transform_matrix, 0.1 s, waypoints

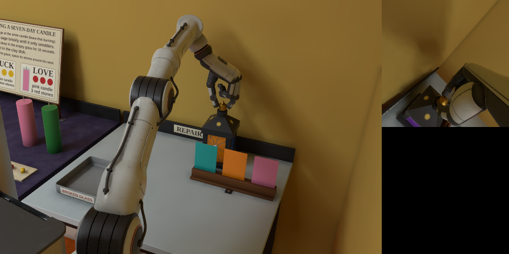R 790 102 1099, -1 0 -100, 37 -93 -1, 12, tips 21 43 177, 23 90 178, 8 62 105, -14 57 94, -30 56 84. Base. Camera -410 -451 1667, 77 44 -45, 51 -86 4
matrix: 0.928 0.373 -0.011 0.790 0.373 -0.928 0.002 0.102 -0.010 -0.006 -1.000 1.099; gripper: 0.012; thumb: 0.021 0.043 0.177; index: 0.023 0.090 0.178; middle: 0.008 0.062 0.105; ring: -0.014 0.057 0.094; little: -0.030 0.056 0.084
base: 0.000 0.000 0.000

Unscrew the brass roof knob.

matrix: 0.921 0.389 -0.012 0.790 0.389 -0.921 0.001 0.102 -0.011 -0.006 -1.000 1.098; gripper: 0.000; thumb: 0.021 0.050 0.175; index: 0.023 0.084 0.176; middle: 0.008 0.062 0.103; ring: -0.014 0.057 0.092; little: -0.030 0.056 0.082
base: 0.000 0.001 0.000
